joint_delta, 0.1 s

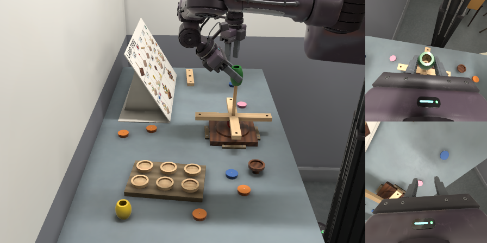R joints 109 65 -127 117 -69 -2 -16, 396 -300 171, 0 0 -100, -42 -91 0, 43. L joints 96 17 -115 92 -61 53 7, 330 -8 225, -70 -26 -67, -34 94 -1, 40. Torso joints 826. Base. Camera 166 1192 764, 24 -83 -51, -96 -28 1

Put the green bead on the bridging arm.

R501500500500499501499500 L485484470482532494498490 B500500500
